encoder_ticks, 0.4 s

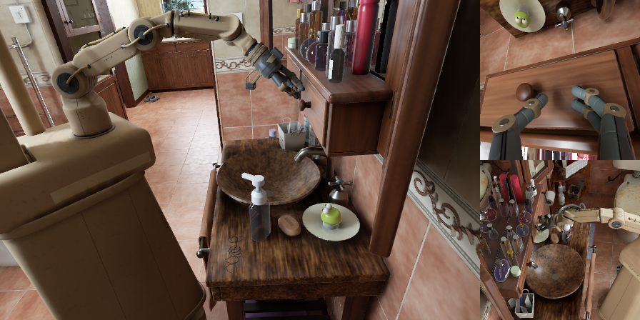R joints 41 58 42 -41 44 -61, 451 -428 346, 32 -67 -67, 90 43 0, 28, tips 0 -22 122, 10 21 123, -10 21 123. Torso joints 593. Camera -150 -852 564, 58 64 -49, 71 -70 -7
2513,2712,2529,1586,2549,1351,28,0,-22,122,10,21,123,-10,21,123,593

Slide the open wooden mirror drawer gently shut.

2519,2532,2818,1603,2474,1390,75,0,-47,122,10,46,123,-10,47,123,593
